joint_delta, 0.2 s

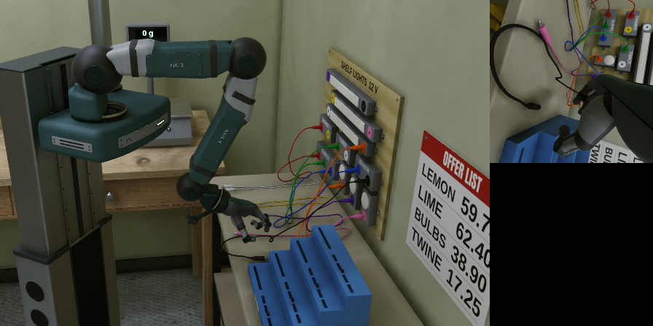R joints -31 80 128 -87 -63, 410 182 72, 74 -18 -64, 24 97 0, 29, tips 16 16 108, 16 77 109, 6 44 75. Torso joints 901. Base. Camera 879 -1002 854, -37 83 -41, 91 41 2

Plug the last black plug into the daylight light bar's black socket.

R502513489498499491t501508498i500500501m500500499 B500500500
